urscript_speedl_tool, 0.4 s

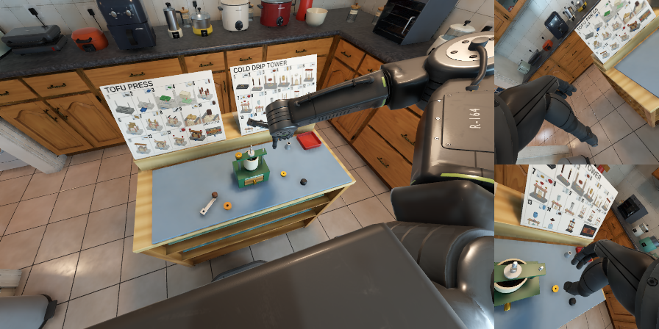R 105 437 411, -2 100 -1, 41 2 91, 33, tips 13 17 104, 20 63 106, 6 62 105, -8 34 55, -18 33 50. L -547 278 45, 0 100 0, 29 0 -96, 81, tips 13 10 103, 18 -89 104, 3 -89 105, -11 -90 102, -24 -88 86. Base. Head -17 54. Camera 1465, 0 81 58, 100 0 0

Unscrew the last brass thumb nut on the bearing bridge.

speedl(in_tool([0.219, -0.124, 0.004, -0.03, -0.04, 1.87]), a=5) # right
rq_move(149) # right
set_thumb([0.000, 0.000, 0.000]) # right
set_index([0.000, 0.000, 0.000]) # right
set_middle([0.000, 0.000, 0.000]) # right
set_ring([0.000, 0.000, 0.000]) # right
set_little([0.000, 0.000, 0.000]) # right
speedl(in_tool([-0.004, -0.001, 0.002, 0.00, 0.00, 0.00]), a=5) # left
rq_move(0) # left
set_thumb([0.000, 0.000, 0.000]) # left
set_index([0.000, 0.000, 0.000]) # left
set_middle([0.000, 0.000, 0.000]) # left
set_ring([0.000, 0.000, 0.000]) # left
set_little([0.000, 0.000, 0.000]) # left
set_base([0.000, 0.000, 0.000])
set_head([0.00, 0.00])
